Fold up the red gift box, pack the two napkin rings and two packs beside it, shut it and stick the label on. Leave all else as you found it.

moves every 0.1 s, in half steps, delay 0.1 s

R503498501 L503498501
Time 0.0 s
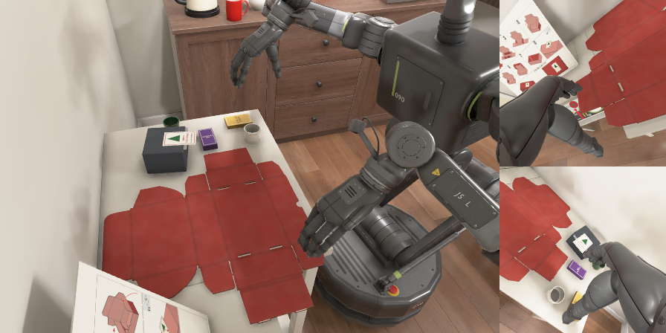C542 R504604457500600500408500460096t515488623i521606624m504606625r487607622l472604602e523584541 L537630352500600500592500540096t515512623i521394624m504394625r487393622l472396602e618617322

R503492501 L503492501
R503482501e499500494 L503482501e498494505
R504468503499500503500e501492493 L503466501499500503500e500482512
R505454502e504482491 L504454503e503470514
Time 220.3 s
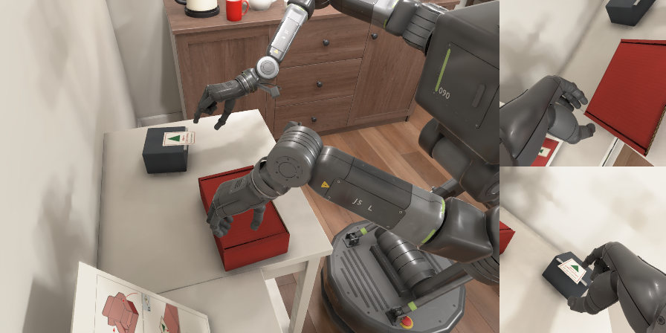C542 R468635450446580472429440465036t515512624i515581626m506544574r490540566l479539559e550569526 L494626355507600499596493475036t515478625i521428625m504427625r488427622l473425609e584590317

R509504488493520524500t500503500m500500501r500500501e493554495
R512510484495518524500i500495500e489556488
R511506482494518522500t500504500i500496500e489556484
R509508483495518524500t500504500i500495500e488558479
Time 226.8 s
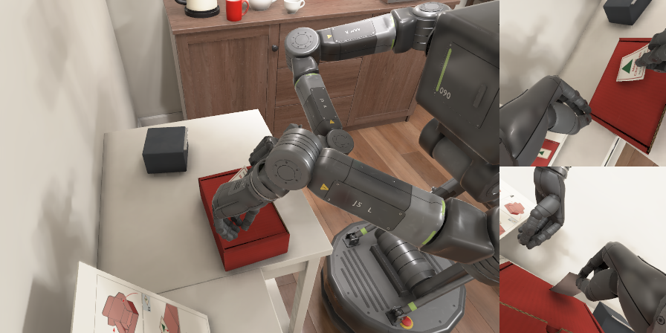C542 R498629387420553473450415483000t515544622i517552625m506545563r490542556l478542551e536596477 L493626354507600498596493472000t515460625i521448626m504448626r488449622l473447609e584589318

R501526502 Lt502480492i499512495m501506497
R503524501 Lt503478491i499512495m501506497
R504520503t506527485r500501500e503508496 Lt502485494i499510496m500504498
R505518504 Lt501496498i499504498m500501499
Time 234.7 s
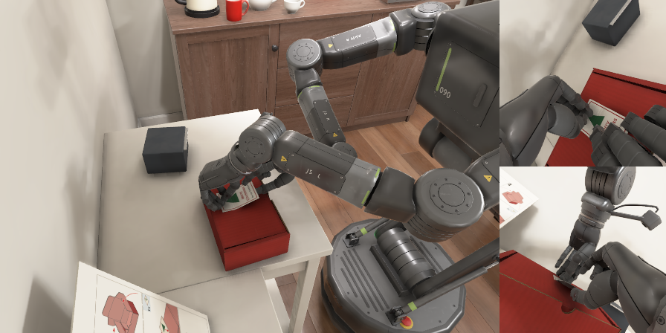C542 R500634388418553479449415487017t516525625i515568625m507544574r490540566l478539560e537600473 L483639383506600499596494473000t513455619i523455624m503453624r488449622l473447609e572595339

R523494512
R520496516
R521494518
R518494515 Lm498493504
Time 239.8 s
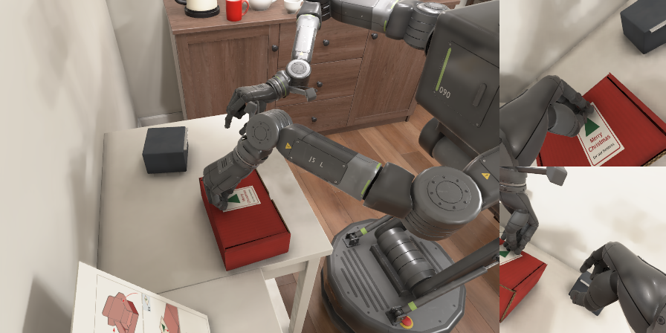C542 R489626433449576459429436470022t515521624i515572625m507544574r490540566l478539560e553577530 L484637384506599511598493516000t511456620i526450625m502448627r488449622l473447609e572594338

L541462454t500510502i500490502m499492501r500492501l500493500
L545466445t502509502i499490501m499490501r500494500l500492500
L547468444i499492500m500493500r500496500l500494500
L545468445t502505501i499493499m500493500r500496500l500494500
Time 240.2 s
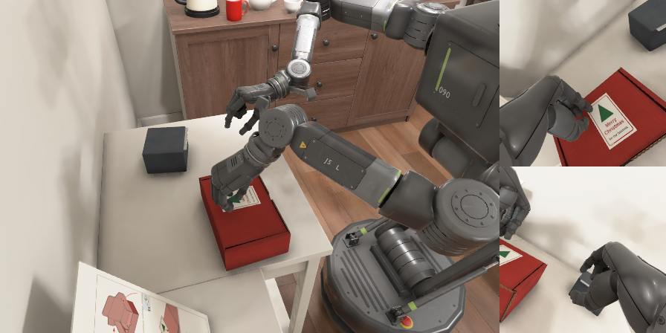C542 R489626432448575459429436470022t515521624i515572625m507544574r490540566l478539560e553577530 L491630375505599511599493516010t511467622i524444627m501439628r488442622l473440609e578593326

L547468444t502502501i499492499m500497499r500496500e538486445
L548470446t502504501i499493499m500496499r500493500l500495500
L548474446t502504501i499495499r500496499l500496500
L549482452t501504501i499496500m501497500r500495500l500496500
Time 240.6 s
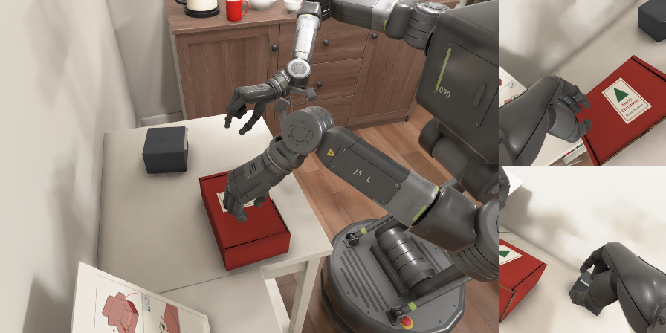C542 R489626433448575459429436470022t515521624i515572625m507544574r490540566l478539560e553577530 L499625366505599511599493516020t513470623i523436626m501434627r488438622l473434609e584591318

L549488452t501504500i499496500m501497499r500494500l500495500
L551492456t501504500i499496500m500497499
L551492456t501504500i499496499m502496499r500495500l500496500
L549490457t500504500i500496500r500496500l500496500
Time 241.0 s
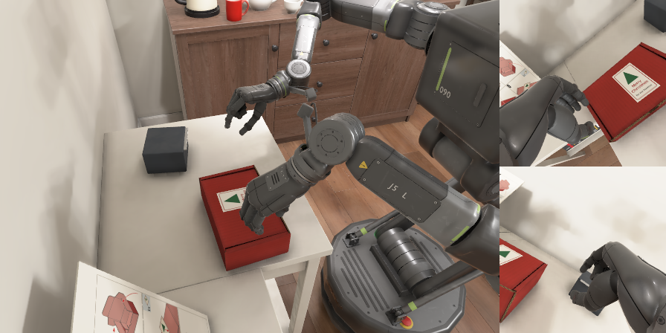C542 R489626433448575459429436470022t515521624i515572625m507544574r490540566l478539560e553577530 L509622355505599511599493516031t514476624i521430626m502429626r488430622l473428609e595591307

L549492457t500505500i500495500m501496500r500495500l499495500
L549492457m501497500r500496500
L541494466l500498500
L522496483
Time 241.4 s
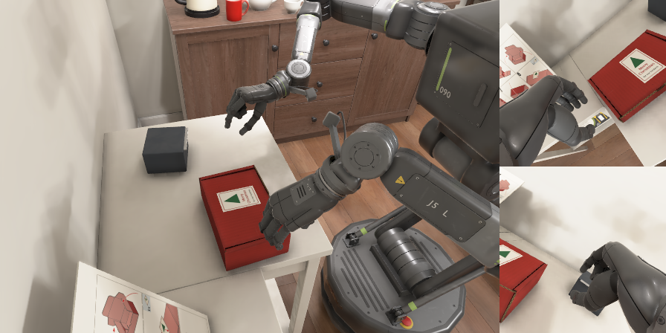C542 R489626432448575459429436470022t515521624i515572625m507544574r490540566l478539560e553577530 L518621348505599511599493516040t514481624i521425625m504425625r488425622l472423609e602591302

L507498496
hold
hold
hold
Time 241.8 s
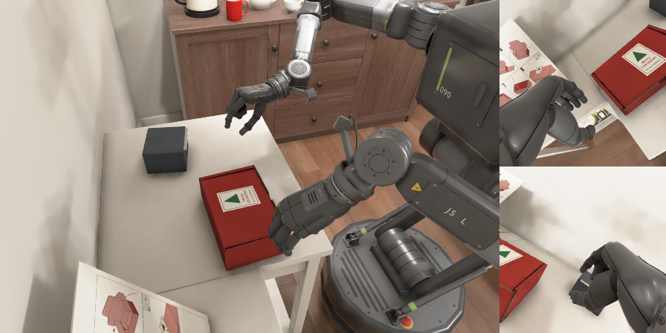C542 R489626432448576459429436470022t515521624i515572625m507544574r490540566l478539560e553577530 L520621346505599511599493516041t514481624i521425625m504425625r488424622l473423609e605591300

hold
hold
hold
hold
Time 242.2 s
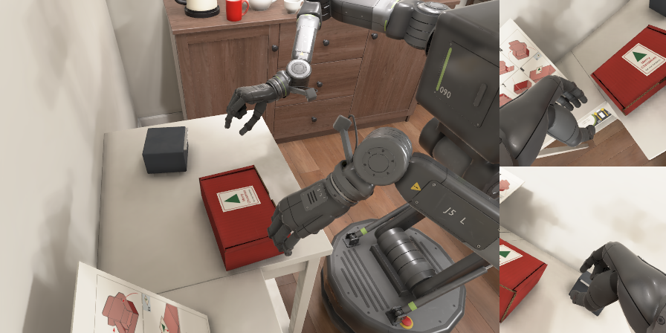C542 R489626432448575459429436470022t515521624i515572625m507544574r490540566l478539560e553577530 L520621346505599511599493516041t514481624i521425625m504425625r488424622l473423609e605591300

hold
hold
hold
hold
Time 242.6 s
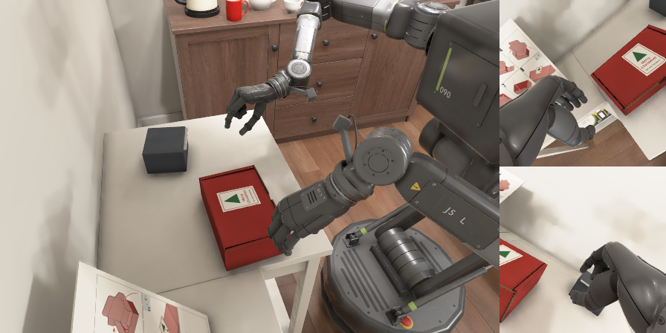C542 R489626432448575459429436470022t515521624i515572625m507544574r490540566l478539560e553577530 L520621346505599511599493516041t514481624i521425625m504425625r488424622l473423609e605591300

done
